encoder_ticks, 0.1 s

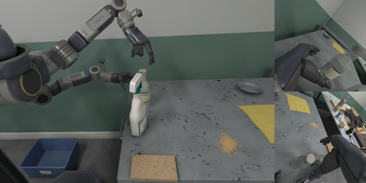R joints -45 83 52 59 -100 -107 69, 563 -136 280, 0 0 -100, 4 -100 0, 96, tips 15 -12 123, 24 106 124, 6 106 126, -10 40 69, -21 38 63. L joints 8 21 -22 73 78 -42 8, 568 -51 101, -3 -97 -25, -100 3 0, 96, tips 15 12 123, 21 -105 124, 4 -106 125, -13 -107 122, -28 -102 104. Torso joints 575. Camera 90 -635 560, 54 63 -56, 73 -68 -5
1533,2989,2645,2715,906,830,2828,96,15,-12,123,24,106,124,6,106,126,-10,40,69,-21,38,63,2135,2289,1793,2875,2933,1565,2137,96,15,12,123,21,-105,124,4,-106,125,-13,-107,122,-28,-102,104,575

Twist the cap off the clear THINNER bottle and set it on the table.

1532,2988,2645,2717,907,830,2828,96,15,-12,123,24,104,125,6,105,126,-10,40,67,-21,39,60,2134,2289,1793,2874,2933,1567,2137,96,15,8,124,21,-102,125,4,-104,125,-13,-105,122,-28,-101,104,575
